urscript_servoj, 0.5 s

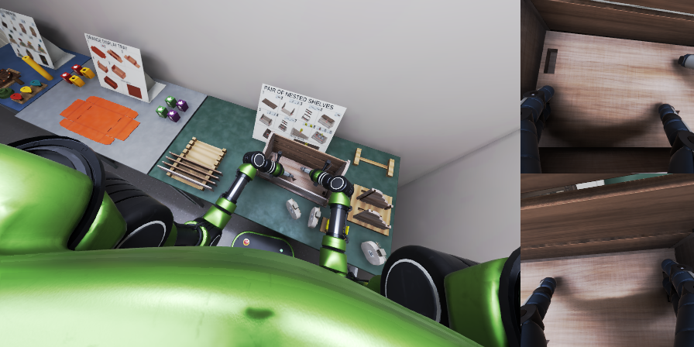R joints 4 -11 105 45 -63 79, 522 -185 42, 51 -5 -86, -22 -97 -8, 126, tips 0 -72 146, 12 71 147, -12 74 145. L joints -17 -3 98 46 -73 76, 503 3 43, 41 -19 -89, -28 -96 7, 126, tips 0 72 146, 12 -70 147, -12 -75 145. Torso joints 678. Base. Camera 92 13 861, 41 9 -91, 21 -98 0
servoj([0.0721, -0.1904, 1.8252, 0.7790, -1.0976, 1.3726]) # right
rq_move(0) # right
set_thumb([0.000, -0.072, 0.146]) # right
set_index([0.012, 0.071, 0.147]) # right
set_middle([-0.012, 0.074, 0.145]) # right
servoj([-0.2995, -0.0445, 1.7072, 0.8023, -1.2729, 1.3337]) # left
rq_move(0) # left
set_thumb([0.000, 0.072, 0.146]) # left
set_index([0.012, -0.070, 0.147]) # left
set_middle([-0.012, -0.075, 0.145]) # left
set_torso([0.678])
set_base([0.000, 0.000, 0.0000])

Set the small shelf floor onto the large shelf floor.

servoj([0.0711, -0.1914, 1.8064, 0.7801, -1.0842, 1.3550]) # right
rq_move(1) # right
set_middle([-0.012, 0.080, 0.144]) # right
servoj([-0.3014, -0.0429, 1.6839, 0.7982, -1.2562, 1.3199]) # left
rq_move(1) # left
set_thumb([0.000, 0.071, 0.146]) # left
set_middle([-0.012, -0.080, 0.143]) # left
set_base([0.000, 0.000, -0.0001])
